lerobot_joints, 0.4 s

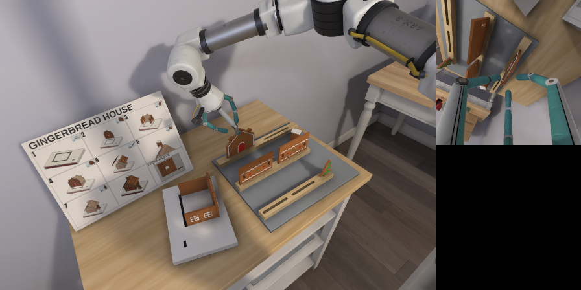R joints 102 26 -119 70 -89 93 -128, 598 -247 153, -9 -44 -89, 98 -20 0, 40, tips 0 -26 199, 23 14 199, -23 13 199. Torso joints 438. Base. Camera 123 200 691, 57 -45 -68, -68 -73 -9
{"j1.pos": 102.0, "j2.pos": 26.2, "j3.pos": -118.8, "j4.pos": 69.7, "j5.pos": -88.7, "j6.pos": 93.0, "j7.pos": -127.9, "grip.pos": 23, "thumb_x.pos": 0.0, "thumb_y.pos": -26.5, "thumb_z.pos": 199.1, "index_x.pos": 23.2, "index_y.pos": 13.6, "index_z.pos": 199.1, "middle_x.pos": -22.6, "middle_y.pos": 12.8, "middle_z.pos": 199.4, "t1.pos": 437.8, "forward.pos": 0.0, "left.pos": 0.0, "turn_left.pos": 0.0}

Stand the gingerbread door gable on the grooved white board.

{"j1.pos": 99.7, "j2.pos": 27.4, "j3.pos": -119.6, "j4.pos": 70.1, "j5.pos": -90.3, "j6.pos": 90.4, "j7.pos": -127.6, "grip.pos": 16, "thumb_x.pos": 0.0, "thumb_y.pos": -20.2, "thumb_z.pos": 199.0, "index_x.pos": 19.3, "index_y.pos": 11.1, "index_z.pos": 199.0, "middle_x.pos": -16.4, "middle_y.pos": 9.6, "middle_z.pos": 199.3, "t1.pos": 437.8, "forward.pos": 0.0, "left.pos": 0.2, "turn_left.pos": 0.0}
